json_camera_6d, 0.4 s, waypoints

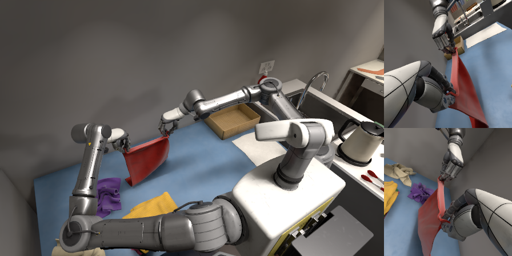R -121 28 1146, -19 76 63, -97 -3 -26, 1, tips 18 48 132, 25 65 136, 6 64 136, -12 58 131. L -313 100 1051, 4 68 74, -60 60 -52, 0, tips 18 -45 133, 27 -59 136, 7 -58 135, -12 -52 132. Base. Camera 1081, 5 -75 -66
{"right": {"position": [-0.121, 0.028, 1.146], "rotation": [0.180, 0.654, -0.735, -0.965, -0.026, -0.259], "gripper": 0.001, "thumb": [0.018, 0.048, 0.132], "index": [0.025, 0.065, 0.136], "middle": [0.006, 0.064, 0.136], "ring": [-0.012, 0.058, 0.131]}, "left": {"position": [-0.313, 0.100, 1.051], "rotation": [0.796, 0.426, -0.429, -0.604, 0.602, -0.523], "gripper": 0.000, "thumb": [0.018, -0.045, 0.133], "index": [0.027, -0.059, 0.136], "middle": [0.007, -0.058, 0.135], "ring": [-0.012, -0.052, 0.132]}, "base": [0.000, 0.000, 0.000]}

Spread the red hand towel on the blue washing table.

{"right": {"position": [-0.085, -0.054, 1.149], "rotation": [0.132, 0.656, -0.743, -0.962, -0.097, -0.256], "gripper": 0.000, "thumb": [0.019, 0.065, 0.124], "index": [0.023, 0.048, 0.130], "middle": [0.006, 0.055, 0.132], "ring": [-0.012, 0.057, 0.131]}, "left": {"position": [-0.277, 0.018, 1.054], "rotation": [0.828, 0.403, -0.390, -0.558, 0.657, -0.506], "gripper": 0.000, "thumb": [0.020, -0.067, 0.123], "index": [0.022, -0.043, 0.129], "middle": [0.006, -0.050, 0.131], "ring": [-0.012, -0.052, 0.132]}, "base": [0.000, 0.000, 0.000]}
